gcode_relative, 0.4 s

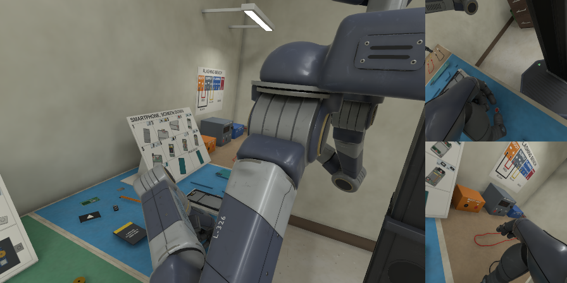R 482 -360 120, 32 -12 -94, 82 -46 33, 96, tips 15 -12 123, 21 106 124, 4 106 125, -13 107 122, -28 104 102. L 260 195 4, 0 1 -100, 16 99 1, 9, tips 18 -30 106, 18 -64 108, 6 -44 74, -10 -40 66, -22 -39 59. Base. Camera -62 542 434, 64 -72 -28, -73 -68 8

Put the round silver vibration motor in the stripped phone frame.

T2 G91 G1 X-0.2 Y0.1 Z-0.4 A0.0 B0.0 C0.0 S1.5
T2 M100 (thumb) 0.1 -4.7 0.0
T2 M100 (index) 1.4 5.0 0.0
